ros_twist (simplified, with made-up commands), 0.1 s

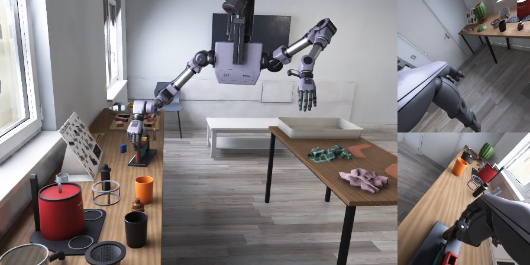R 483 -505 119, -1 1 -100, 100 3 -1, 19, tips 14 30 124, 22 64 125, 5 64 125, -11 40 62, -27 38 56. L 517 347 406, 0 0 -100, -100 0 0, 96, tips 15 12 123, 26 -105 124, 5 -106 125, -16 -106 122, -40 -102 103. Base. Camera 2255 115 743, -95 -15 -28, -16 99 3

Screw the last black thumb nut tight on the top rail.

right_twist: {linear: {x: 0.001, y: 0.001, z: 0.005}, angular: {x: 0.00, y: -0.01, z: -1.92}}
right_gripper: {position: 0.004}
right_thumb: {thumb_x: 0.000, thumb_y: 0.000, thumb_z: 0.000}
right_index: {index_x: 0.000, index_y: 0.000, index_z: 0.000}
right_middle: {middle_x: 0.000, middle_y: 0.000, middle_z: 0.000}
right_ring: {ring_x: 0.000, ring_y: -0.001, ring_z: -0.013}
right_little: {little_x: 0.000, little_y: 0.000, little_z: 0.000}
left_twist: {linear: {x: 0.000, y: 0.000, z: 0.000}, angular: {x: 0.00, y: 0.00, z: 0.00}}
left_gripper: {position: 0.096}
left_thumb: {thumb_x: 0.000, thumb_y: 0.000, thumb_z: 0.000}
left_index: {index_x: 0.000, index_y: 0.000, index_z: 0.000}
left_middle: {middle_x: 0.000, middle_y: 0.000, middle_z: 0.000}
left_ring: {ring_x: 0.000, ring_y: 0.000, ring_z: 0.000}
left_little: {little_x: 0.000, little_y: 0.000, little_z: 0.000}
cmd_vel: {linear: {x: 0.000, y: 0.000}, angular: {z: 0.00}}
